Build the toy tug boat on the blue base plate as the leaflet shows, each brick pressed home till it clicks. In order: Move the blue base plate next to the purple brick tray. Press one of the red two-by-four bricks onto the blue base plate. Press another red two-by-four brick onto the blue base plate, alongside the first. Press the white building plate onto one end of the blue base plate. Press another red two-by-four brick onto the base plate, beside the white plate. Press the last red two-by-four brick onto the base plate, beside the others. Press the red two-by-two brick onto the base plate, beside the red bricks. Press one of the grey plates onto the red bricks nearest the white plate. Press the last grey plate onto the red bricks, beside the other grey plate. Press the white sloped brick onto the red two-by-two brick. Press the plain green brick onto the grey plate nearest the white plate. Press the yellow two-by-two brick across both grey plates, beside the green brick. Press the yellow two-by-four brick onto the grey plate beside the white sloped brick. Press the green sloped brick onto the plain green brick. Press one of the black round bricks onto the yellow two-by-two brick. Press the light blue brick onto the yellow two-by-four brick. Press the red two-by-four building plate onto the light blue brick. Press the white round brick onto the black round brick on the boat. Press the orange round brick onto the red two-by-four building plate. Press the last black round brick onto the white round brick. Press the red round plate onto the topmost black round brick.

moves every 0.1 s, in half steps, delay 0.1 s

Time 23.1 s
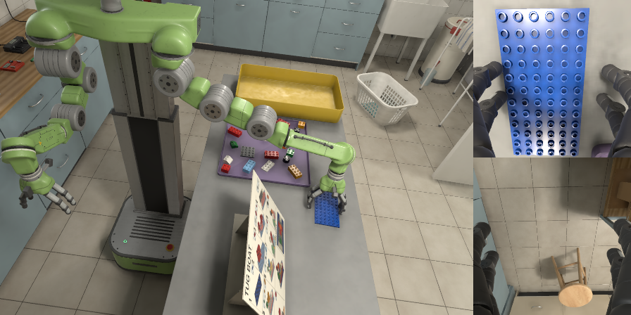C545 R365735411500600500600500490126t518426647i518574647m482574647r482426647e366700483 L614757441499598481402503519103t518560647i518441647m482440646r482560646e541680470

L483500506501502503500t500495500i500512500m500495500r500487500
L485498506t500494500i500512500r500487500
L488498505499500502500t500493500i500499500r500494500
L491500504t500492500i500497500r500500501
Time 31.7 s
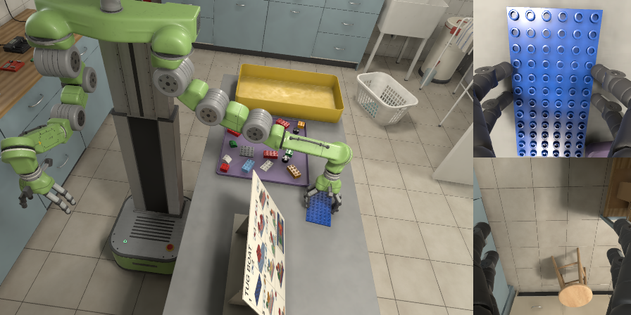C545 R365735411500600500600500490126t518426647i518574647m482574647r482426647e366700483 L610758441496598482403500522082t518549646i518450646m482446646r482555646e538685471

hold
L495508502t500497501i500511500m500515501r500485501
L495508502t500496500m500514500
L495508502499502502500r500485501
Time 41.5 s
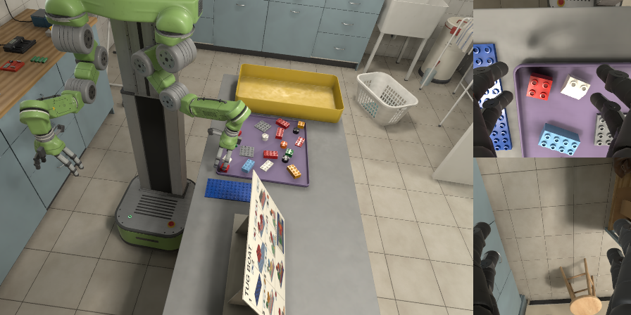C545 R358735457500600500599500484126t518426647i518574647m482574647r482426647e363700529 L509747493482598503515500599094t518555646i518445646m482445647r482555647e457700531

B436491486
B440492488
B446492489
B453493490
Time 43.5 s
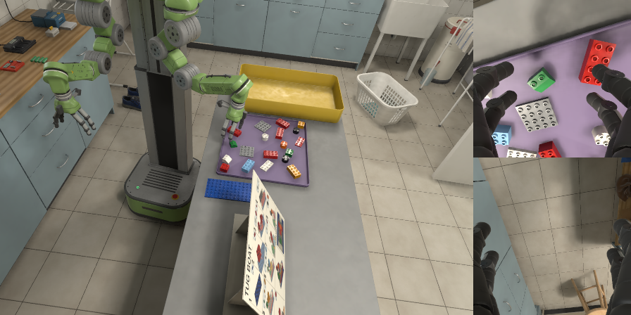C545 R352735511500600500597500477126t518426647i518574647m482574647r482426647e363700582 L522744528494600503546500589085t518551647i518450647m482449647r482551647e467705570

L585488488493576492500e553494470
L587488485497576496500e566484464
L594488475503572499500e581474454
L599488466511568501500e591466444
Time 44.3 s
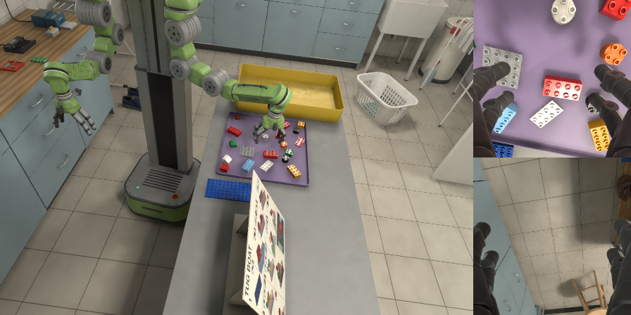C545 R353735511500600500597500477126t518426647i518574647m482574647r482426647e363700582 L562740516497599514600502507090t518553647i518447647m482447646r482552647e500693549

L507506499
L500500504499502497500
hold
L499500502
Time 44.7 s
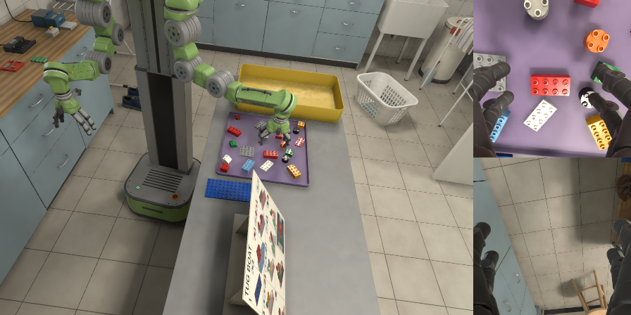C545 R352735511500600500597500477126t518426647i518574647m482574647r482426647e363700582 L565742515500598519600500498090t518553647i518447647m482447646r482553647e502692546

hold
hold
L496510500500498500500t500492500i500505500m500505500r500496500
L494520499501496498500
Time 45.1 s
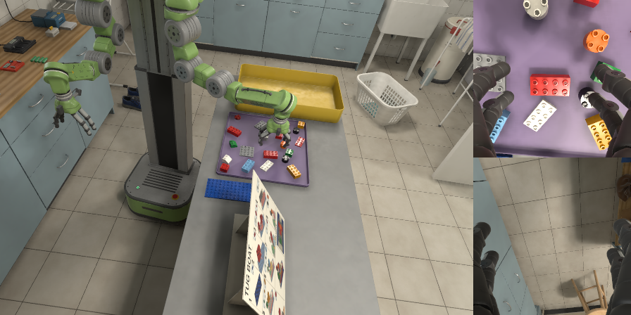C545 R353735511500600500597500477126t518426647i518574647m482574647r482426647e363700582 L565742514500598519600500498090t518553647i518447647m482447646r482552647e502693546

L495520497t500495500i500505500m500505500r500496500
L497512498500498500500i500505500m500505500r500496500
L497506501i500505500m500505500r500496500
Lm500504500r500496500
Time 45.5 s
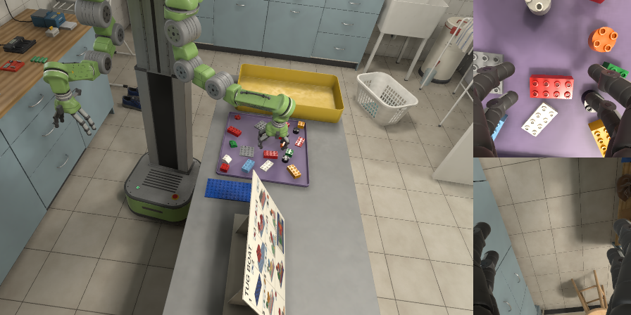C545 R353735511500600500597500477126t518426647i518574647m482574647r482426647e363700582 L565746514500598519600500500077t518546647i518453647m482452646r482548647e502695546

Lt500498500r500497500
Lt500500499i500503500m500503500r500497500
Lt500492500i500514499m500515499r500486499
Lt500499500i500502500m500502500r500498500
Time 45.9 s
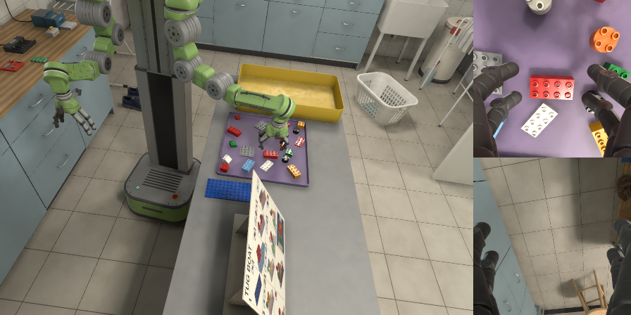C545 R353735511500600500597500477126t518426647i518574647m482574647r482426647e363700582 L565746514500598519600500500071t518545646i518458647m482457646r482543647e502695546

Li500496500m500497500r500503500
L499496502
Lt500501500i500496500
Lm500498500r500501500
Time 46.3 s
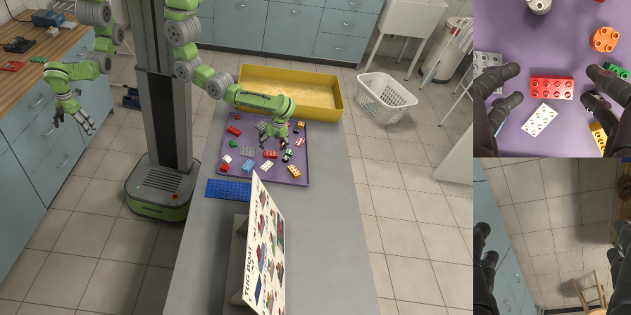C545 R353735511500600500597500477126t518426647i518574647m482574647r482426647e363700582 L565746514500598519600500500070t518544646i518457647m482458646r482543647e502695546

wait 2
L498522503500502500500t500494500i500506500m500506500r500495500
L498540503500506500500t500489500i500511500m500512500r500489500
L498534503t500488500i500512500m500512500r500488500
L499514502t500497500i500502500m500502500r500497500
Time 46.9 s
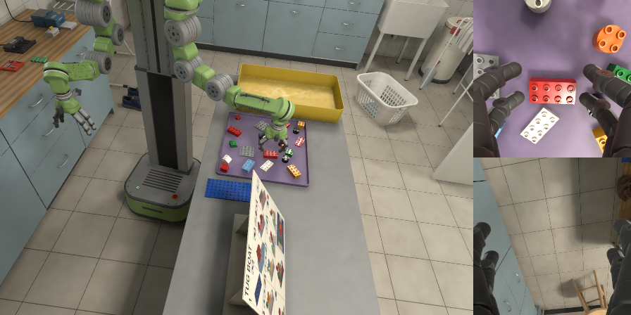C545 R353735511500600500597500477126t518426647i518574647m482574647r482426647e363700582 L564751514500598520600500498060t518538647i518462647m482462646r482539647e502697546

L498504503t500495499i500508499m500508499r500492499
Lt500488497i500517496m500518496r500482496
Lt500482496i500526493m500527493r500473493
Lt500485496i500521493m500527492r500474492
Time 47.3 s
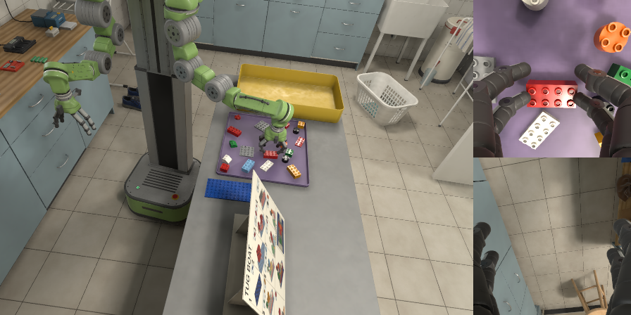C545 R352735511500600500597500477126t518426647i518574647m482574647r482426647e363700582 L565752514501598519600500498039t518528645i518473646m482468646r482532646e502698546

Lt500507502i500490503m500504500r500496500
Lt500512504m500504501
Lm500505500r500495500
Lm500506500r500494500
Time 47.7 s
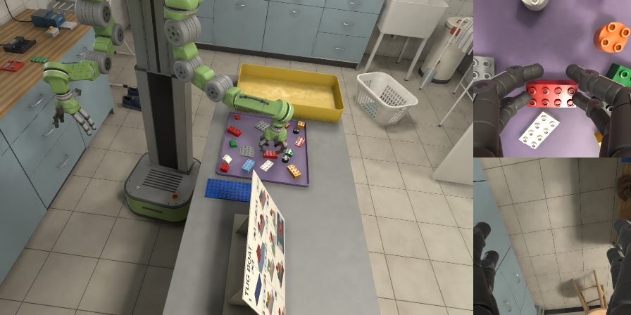C545 R353735511500600500597500477126t518426647i518574647m482574647r482426647e363700582 L565752514501598519600500498030t518525645i518479645m482468646r482532646e502698546

Lm500506500
Lm500507500r500493500
L497502501m500508500r500492500
L492486498r500492499
L484468488m500509499r500491499
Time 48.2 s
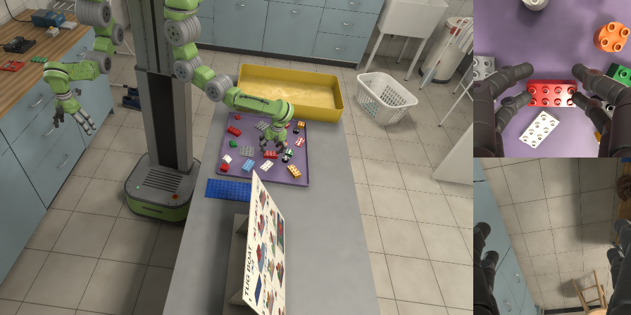C545 R353735511500600500597500477126t518426647i518574647m482574647r482426647e363700582 L564752514500598519600500498040t518528647i518472646m482468648r482532648e502698546

L466458467r500491498
L444462445500502500500m500510498r500490498
L432474434500504500500
L429484430500504500500m500511497r500489497
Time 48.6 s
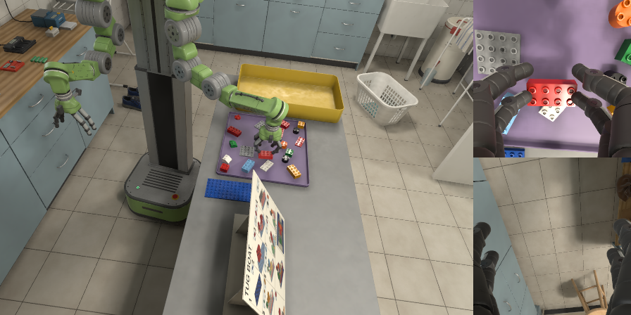C545 R353735511500600500597500477126t518426647i518574647m482574647r482426647e363700582 L556744504501598519600499497040t518528647i518472646m482468648r482532648e498694544

L429488430m500512497
L431490431501502503500r500488497
L432488429501504503500m500513497r500487497
L430488428499504502500m500513496r500487496
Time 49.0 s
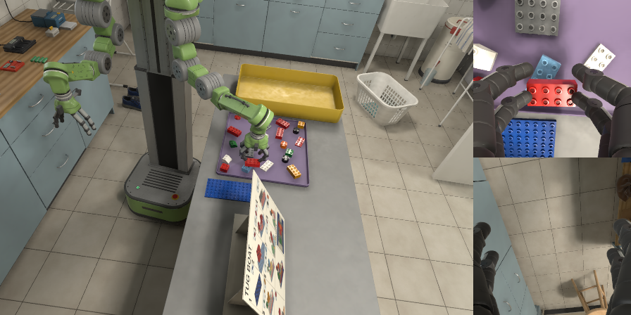C545 R353735511500600500597500477126t518426647i518574647m482574647r482426647e363700582 L540742489501598520600500494040t518528647i518472646m482468648r482532648e492690537

L427488429m500514496r500486496
L428488432499504502500
L435492436m500515496r500485496
L444500445498502499500r500484496
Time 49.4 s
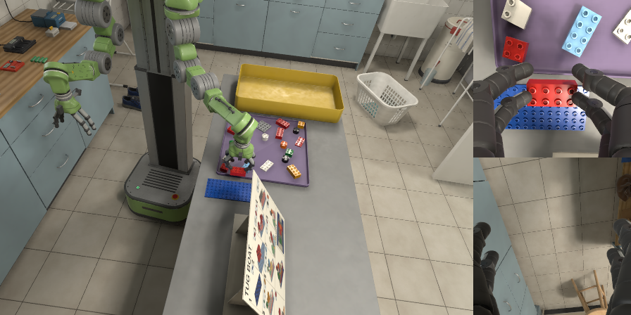C545 R353735511500600500597500477126t518426647i518574647m482574647r482426647e363700582 L525740473501598520600500491040t518528647i518472646m482468647r482532647e487686529

L462506465498502499500m500516495r500484495
L479510484m500517495r500483495
L493506496
Lm500518495r500482495
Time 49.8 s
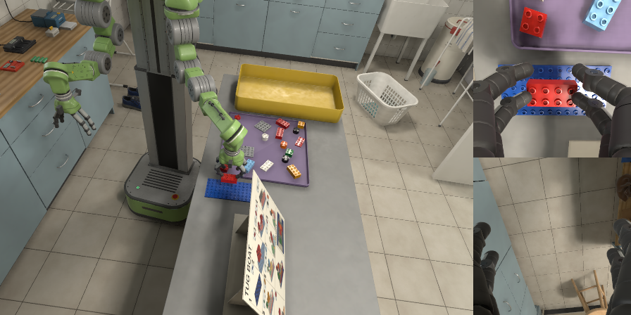C545 R353735511500600500597500477126t518426647i518574647m482574647r482426647e363700583 L518742466502598520600500490040t518528647i518472646m482468647r482532647e485685524

Lr500481495
Lm500519495
L499500502r500480495
L503508502497498501500m500520494r500480494
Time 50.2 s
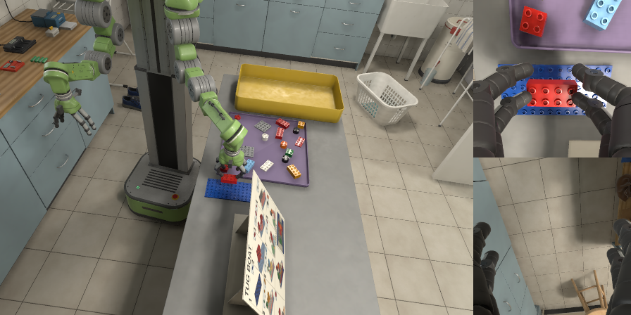C545 R353735511500600500597500477126t518426647i518574647m482574647r482426647e363700582 L518742466502598519600500490040t518528647i518472646m482468647r482532647e485685524

L508516502496496500500m500521494r500479494
L505522503r500478494e503524502
L502524501m500522494
L499522502r500477494
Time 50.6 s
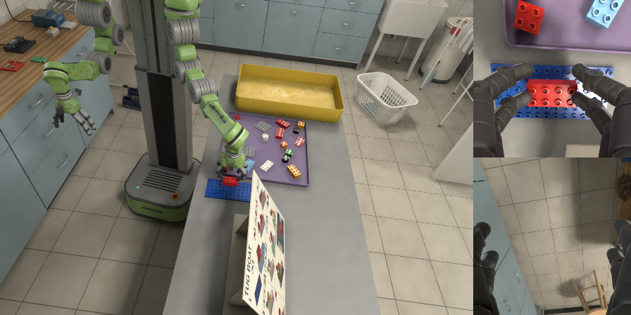C545 R353735511500600500597500477126t518426647i518574647m482574647r482426647e363700582 L519747466501598518600500492040t518528647i518472646m482468647r482532647e485688524

L499516502m500523493r500477493
L498514503m500524493r500476493
L498510503
Lm500525493r500475493
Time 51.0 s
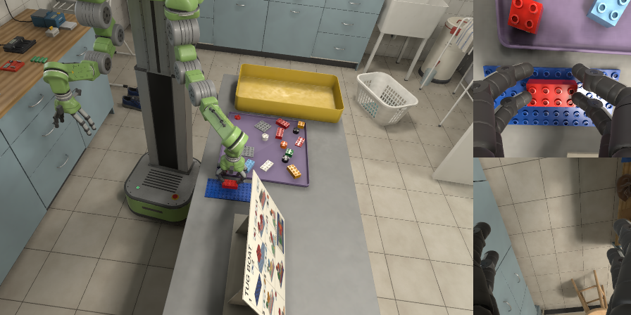C545 R353735511500600500597500477126t518426647i518574647m482574647r482426647e363700582 L520750465502598518600500492040t518528647i518472646m482468647r482532647e485691524

Lm500525492r500474492
Lm500526492
Lr500473492
L499504502m500527492
L499512502m500528491r500472491
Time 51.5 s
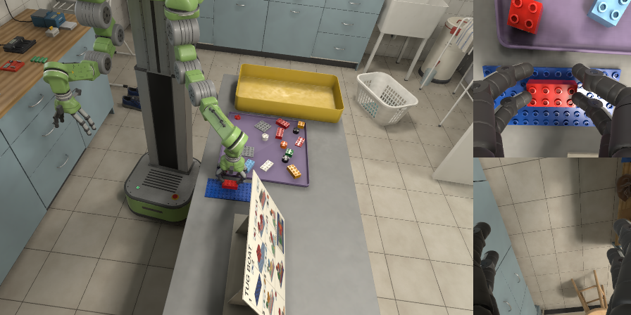C545 R353735511500600500597500477126t518426647i518574647m482574647r482426647e363700582 L519751465502598517600500492040t518528647i518472646m482468647r482532647e485691524

L498522503
L498530503500500500500m500529491r500471491
L498536503r500470491
L499538502m500530491
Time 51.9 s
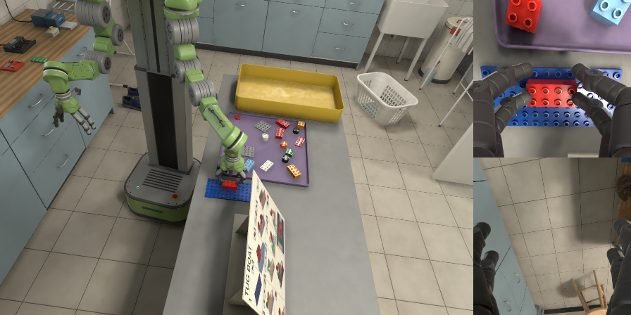C545 R352735512500600500597500477126t518426647i518574647m482574647r482426647e363700582 L519752465502599516600499492040t518528647i518472646m482468646r482532647e485692524

L499544502m500531491r500469491
L499544502504500505500r500469490
L499544502506500506500m500532491r500468490
L497542501507500499500m500533491
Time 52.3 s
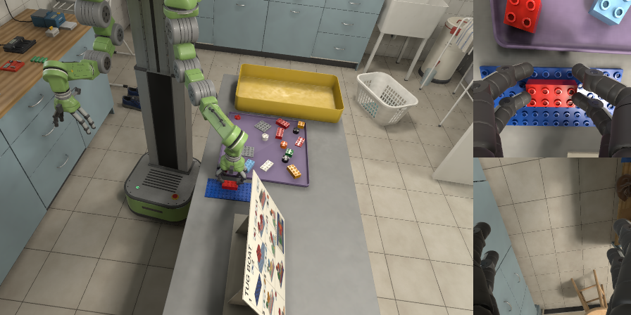C545 R352735512500600500597500477126t518426647i518574647m482574647r482426647e363700582 L520752466501599514600500492040t518528647i518472646m482467646r482531646e486693525

L495542502507500495500m500534490r500468490
Lm500535490r500467490
L499540502508498502500m500535491
L500530500m500535491r500465489
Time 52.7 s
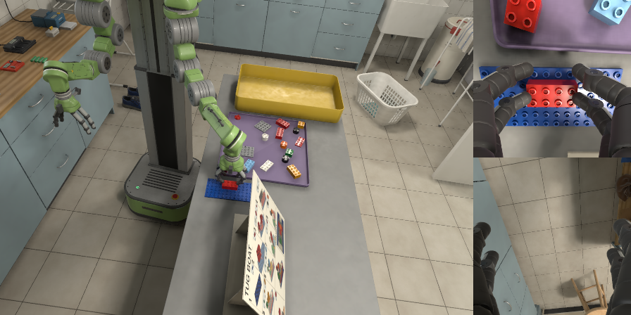C545 R352735512500600500597500477126t518426647i518574647m482574647r482426647e363700582 L519752466503599514600498492040t518528647i518472646m482468645r482532647e485693525

L499520502508500502500m500536490r500465489
L499510502m500537490r500464489
L499502502r500463488
L499500502
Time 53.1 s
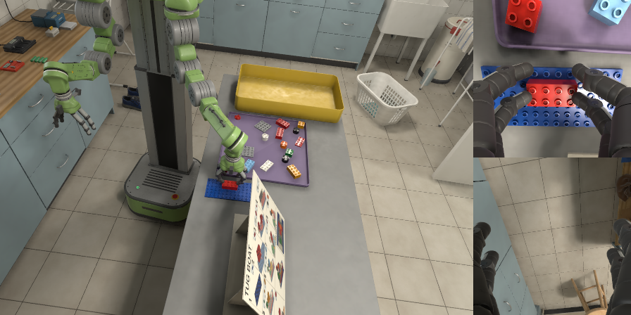C545 R352735511500600500597500477126t518426647i518574647m482574647r482426647e363700582 L520751465501599516600500492040t518528647i518472646m482468647r482532647e485692525

L498502503r500463487
Lm500537487r500462486
Lr500462485
Lt500503500i500497501m500535487r500463486
Lt500508500i500491501m500529489r500469488
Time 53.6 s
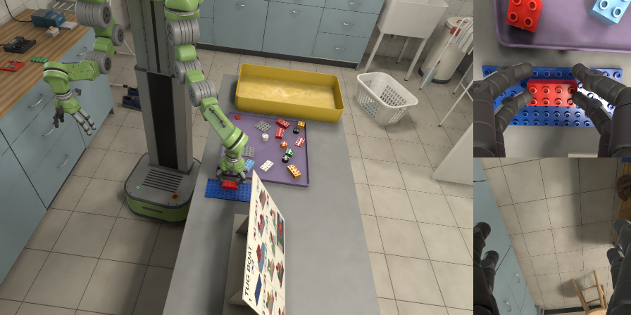C545 R353735511500600500597500477126t518426647i518574647m482574647r482426647e363700582 L519751465501599517600500492040t518528647i518472646m482469648r482532648e485691524

L498500503t500513500i500486500m500523491r500475490
Lt500516500i500483500m500515494r500482493
L498498503t500517500i500482500m500507497r500490496
Lt500512500m500503498r500495498
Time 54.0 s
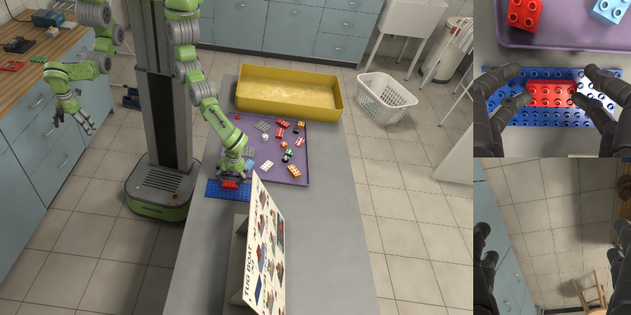C545 R353735511500600500597500477126t518426647i518574647m482574647r482426647e363700582 L519751465501598517600500492072t518544647i518456647m482468647r482531647e485691524

L499494502m500499499r500500499
Lm500496500r500504500
Lm500492500r500509500
Lm500485501r500517501
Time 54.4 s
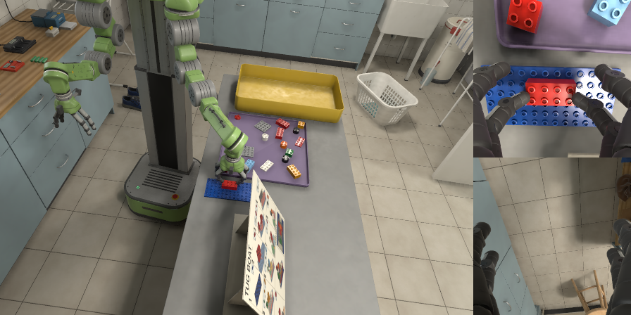C545 R353735511500600500597500477126t518426647i518574647m482574647r482426647e363700582 L519751465502598518600500492090t518553647i518447647m482465646r482533646e485691524

Lm500484501r500518501
Lm500488500r500514500
hold
hold
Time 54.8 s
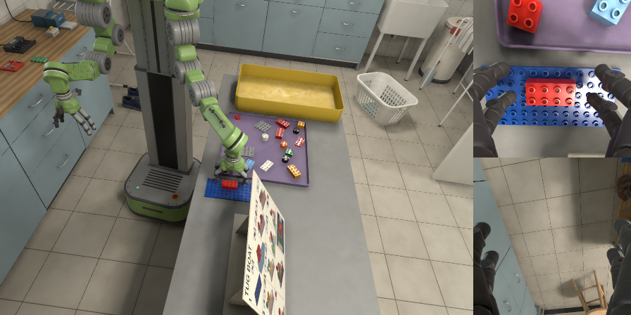C545 R353735511500600500597500477126t518426647i518574647m482574647r482426647e363700582 L519751465502598518600500492090t518553647i518447647m482449647r482551647e485691524

L503478511500496500500t500492500i500503500m500504500r500495500
L511460522500490500500i500509499
L525462546500480500500t500494500m500505500r500494500
L539474570500470500500t500499500i500504500m500505500r500495500
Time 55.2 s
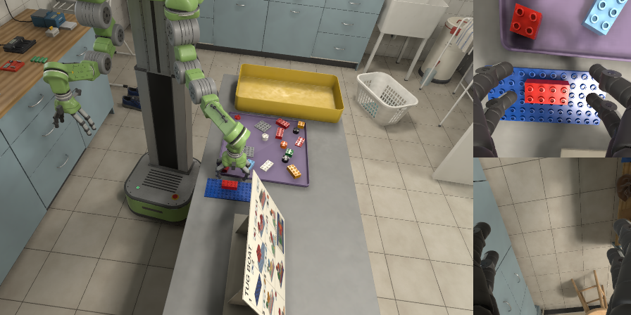C545 R353735511500600500597500477126t518426647i518574647m482574647r482426647e363700582 L521746468501598517600500497078t518546647i518452647m482451647r482548646e486689526

L547486579500464500500i500503500m500505500r500496500
L547496579502464501500
L547500579502464501500t500498500
L547500579502464501500t500500499i500503500m500503500r500497500
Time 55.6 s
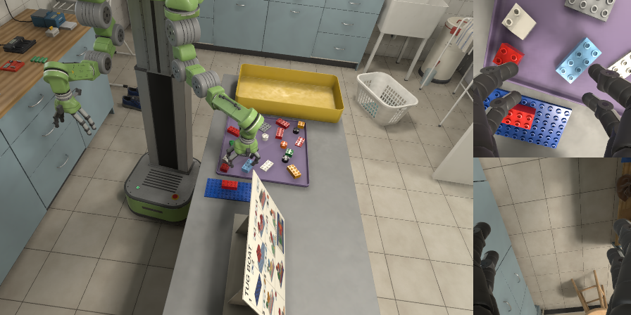C545 R353735511500600500597500477126t518426647i518574647m482574647r482426647e363700582 L532743485496599517597500523074t518546647i518456646m482456647r482544646e488688535

L545498578502464501500t500493499i500512499m500512499r500488499
L546498577502464501500t500499500i500501500m500502500r500498500e515502534
L546498577502464501500i500497500m500497500r500503500e517502530
L546498577502464501500e517498530
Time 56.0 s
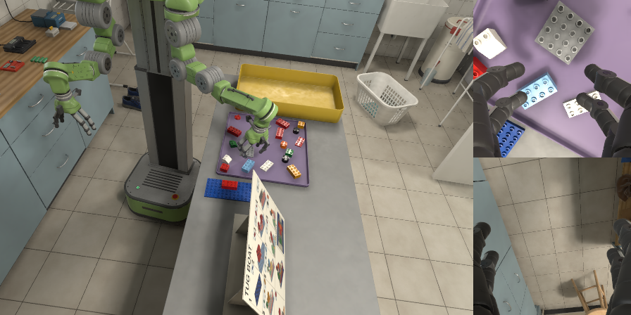C545 R353735511500600500597500477126t518426647i518574647m482574647r482426647e363700582 L542743501491598515587501549065t518542646i518462646m482462647r482539646e492687544

L548498578501464498500
L548500578501466498500
L547498575502466501500
L547498575502464501500
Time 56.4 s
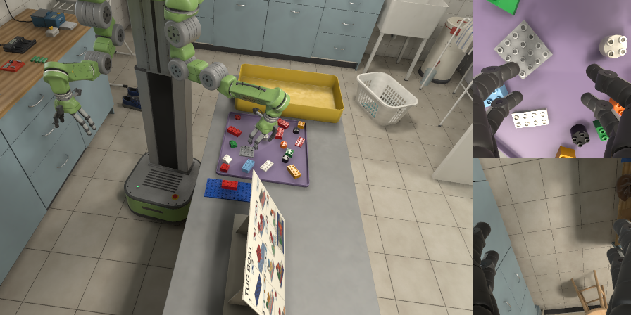C545 R353735511500600500597500477126t518426647i518574647m482574647r482426647e363700582 L553743518487598512571501571071t518544647i518457646m482457647r482543646e496687551

L549498576501464498500
L549498576501464498500
L549496576500464500500
L547498575500464500500
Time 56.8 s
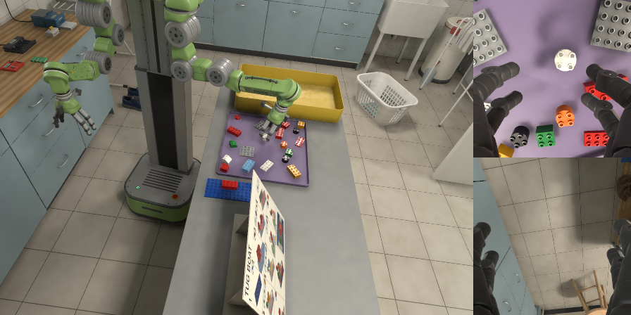C545 R353735511500600500597500477126t518426647i518574647m482574647r482426647e363700582 L564743534483598509549501587071t518544647i518457646m482457647r482543646e502685557

L543502570501468498500
L539506561501472498500
L528512541501480498500
L512514523501490498500
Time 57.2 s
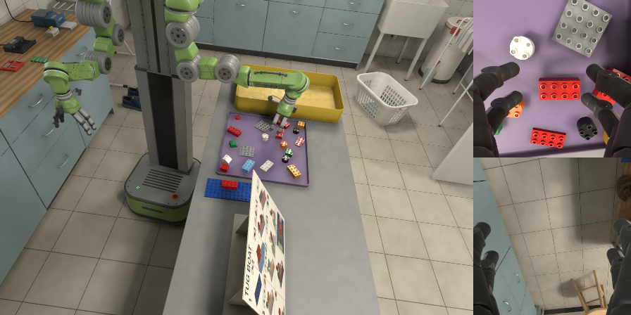C545 R353735511500600500597500477126t518426647i518574647m482574647r482426647e363700582 L573745547481598504527501596071t518544647i518457646m482457647r482543646e509684562

L504508509
L499502502500500500500
L497498501500500500500
hold
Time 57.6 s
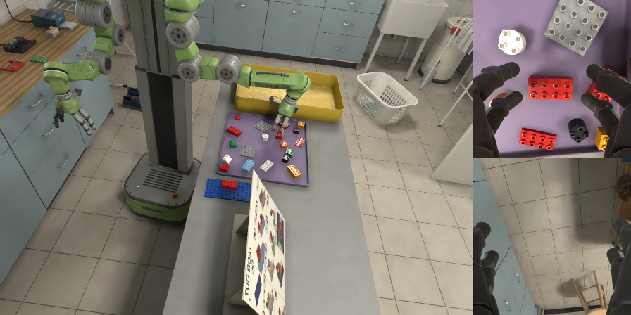C545 R353735511500600500597500477126t518426647i518574647m482574647r482426647e363700582 L574746549481598504524500597071t518544647i518457646m482457647r482543646e511685563

L499502502t500497500i500503500m500503500r500497500
L498518499t500492500i500509500m500508500r500491500
L499534497501500498500t500488500i500512500m500512500r500488500
L498530499t500488500i500511500m500512500r500488500
L497516501t500496499m500507499r500494499
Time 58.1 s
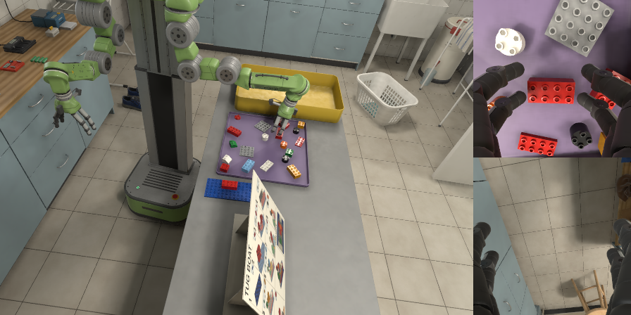C545 R353735511500600500597500477126t518426647i518574647m482574647r482426647e363700582 L575750549482598505524500597056t518536647i518464646m482464647r482536646e511687563

Lt500499500i500501500m500501500r500499500
Lt500497500i500503500m500504500r500496500
Lt500490498i500512497m500514497r500486497
Lt500484496i500522494m500523494r500477494
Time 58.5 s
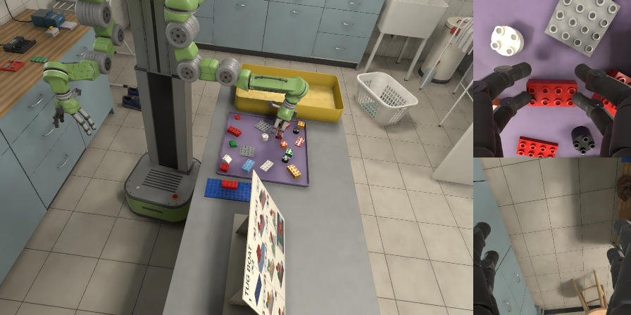C545 R352735511500600500597500477126t518426647i518574647m482574647r482426647e363700582 L575752548482598505524500597045t518531647i518470646m482468646r482532646e511688563

Lt500485495i500521493m500526492r500475492
Lt500507502i500491503m500504500r500496500
Li500483505m500505500
Lm500506500r500495500
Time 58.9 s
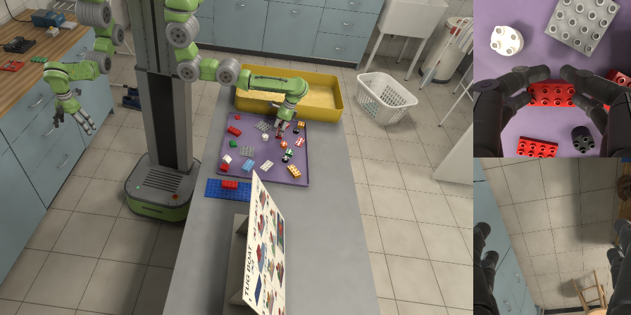C545 R353735511500600500597500477126t518426647i518574647m482574647r482426647e363700582 L575752548482598505524500597013t518517643i518488642m482468646r482532646e511688563

Lr500494500
Lm500507500
L497502501m500508500r500493500
L492484493499504502500r500492500
